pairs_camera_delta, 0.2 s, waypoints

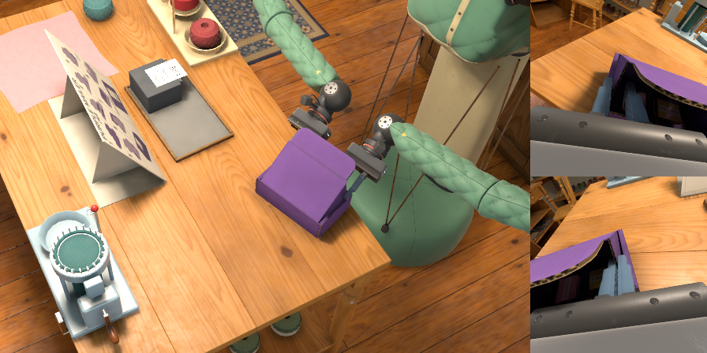R 60 -61 1966, -63 77 -11, -73 -54 43, 2. L 203 39 1902, -60 79 -13, -79 -57 24, 20. Base. Camera 1641, 6 -58 -81

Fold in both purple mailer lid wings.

R: position x=+0 y=+0 z=+0 rotation rx=+0.0 ry=+0.1 rz=-0.1 grip=-2 | L: position x=+26 y=-20 z=-1 rotation rx=-1.1 ry=+2.0 rz=+0.1 | base forward=+0 left=+0 turn_left=+0.0
